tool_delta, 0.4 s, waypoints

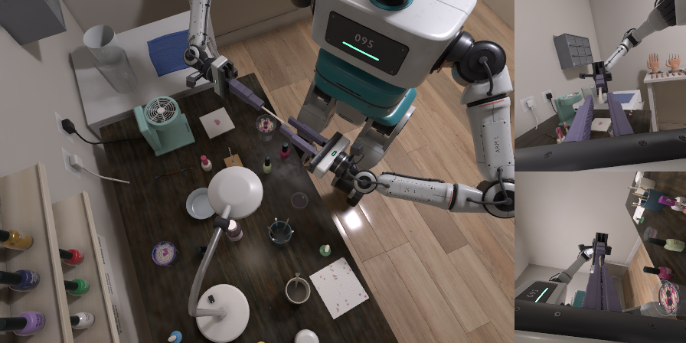R -25 778 556, 76 6 -65, -8 100 0, 1. L 58 783 484, -76 -5 65, 65 6 76, 27. Base. Camera 994, -4 91 40, 100 4 0

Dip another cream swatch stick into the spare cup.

R498499465489493497499 L499500479500500500500 B500500500
